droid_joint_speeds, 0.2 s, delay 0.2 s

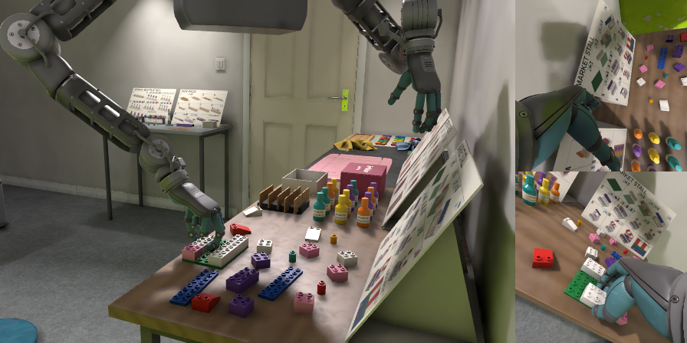R joints 6 54 -75 104 -16 -21 55, 251 -165 23, 1 3 -100, 71 71 3, 25, tips 14 25 124, 24 65 124, 6 65 124, -10 43 56. L joints -19 53 2 139 46 -96 36, 303 304 307, -46 0 -89, -89 0 46, 96, tips 15 12 123, 21 -106 124, 4 -106 125, -13 -107 122. Torso joints 564. Base. Camera 1121 -364 390, -91 34 -22, 34 94 2

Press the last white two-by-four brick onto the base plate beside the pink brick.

[0.01, 0.00, 0.00, 0.01, 0.02, -0.01, -0.01, 0.89, -0.001, -0.018, 0.010, 0.000, 0.008, 0.002, 0.001, 0.010, 0.003, 0.000, 0.000, 0.000, 0.00, 0.00, 0.00, -0.01, -0.01, 0.01, 0.00, 0.00, 0.000, 0.000, 0.000, 0.000, 0.000, 0.000, 0.000, 0.000, 0.000, 0.000, 0.000, 0.000, 0.003, 0.000, 0.000, 0.00]
